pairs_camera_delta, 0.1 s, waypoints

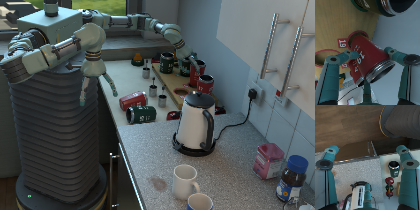R -247 -45 1428, -7 86 51, 40 -45 80, 142, tips 0 -82 147, 71 41 147, -71 41 147. L 198 -200 2011, 51 76 41, 48 -65 59, 75, tips 0 53 146, 27 -16 145, -44 -27 147. Base. Camera 1827, 6 -86 -51

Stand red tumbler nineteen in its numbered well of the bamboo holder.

R: position x=+0 y=+0 z=+0 rotation rx=+0.0 ry=+0.0 rz=-0.1 | L: position x=-2 y=+16 z=+9 rotation rx=-0.2 ry=-0.4 rz=-0.4 grip=-16 thumb thumb_x=-1 thumb_y=-29 thumb_z=-6 index index_x=+0 index_y=+0 index_z=+0 middle middle_x=+29 middle_y=+36 middle_z=-14 | base forward=+0 left=+0 turn_left=+0.0
